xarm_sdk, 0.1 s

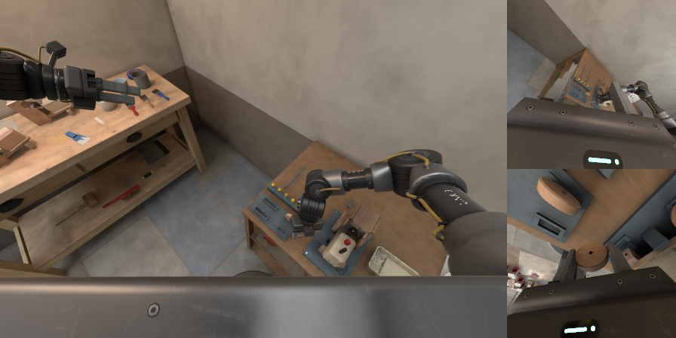R 336 -198 850, -18 -3 -98, 10 -99 1, 55. L 557 316 1334, 44 -75 -50, -43 -66 61, 70. Base. Head 0 55. Camera 122 0 1621, 57 0 -82, 0 -100 0
right.set_servo_cartesian([336.4, -198.3, 849.5, 179.6, 10.6, 5.6])
right.set_gripper_position(423)
left.set_servo_cartesian([557.2, 316.3, 1334.0, 128.9, -37.7, 3.8])
left.set_gripper_position(541)
base.move(0.0, 0.0, 0.0)
head.move(-0.1, 55.0)

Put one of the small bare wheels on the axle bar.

right.set_servo_cartesian([326.7, -220.4, 851.3, 179.1, 11.6, 20.2])
right.set_gripper_position(340)
left.set_servo_cartesian([557.2, 316.3, 1334.0, 129.0, -37.8, 3.8])
